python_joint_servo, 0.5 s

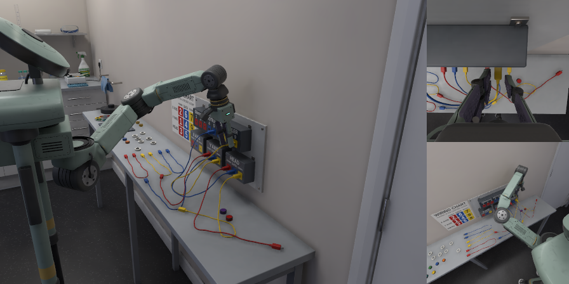R joints -44 116 69 91 76 102 121, 750 -63 256, 25 3 -97, 9 -100 -1, 28. Torso joints 597. Base. Camera 212 -1123 678, 39 86 -34, 91 -41 1
arm.servo_j([-0.760, 2.025, 1.202, 1.592, 1.320, 1.772, 2.113])
arm.gripper.move(0.028)
torso.move(0.597)
base.move(0.000, 0.000, 0.000)

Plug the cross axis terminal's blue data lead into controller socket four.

arm.servo_j([-0.855, 2.062, 1.087, 1.701, 1.303, 1.770, 2.082])
